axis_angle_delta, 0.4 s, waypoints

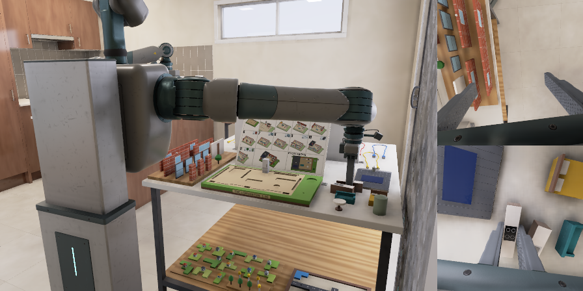R 564 -647 14, 0 0 -100, -100 5 0, 23. L 693 234 283, 0 0 -100, 0 100 0, 128. Base. Camera -719 -655 478, 89 39 -25, 39 -92 -2

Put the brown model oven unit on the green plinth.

right position: 0.5 4.9 4.7; gripper: 1.3
left position: 0.0 0.0 0.0; rotation: -0.80 -0.59 -0.05 0.1
base: 0.0 0.0 0.0
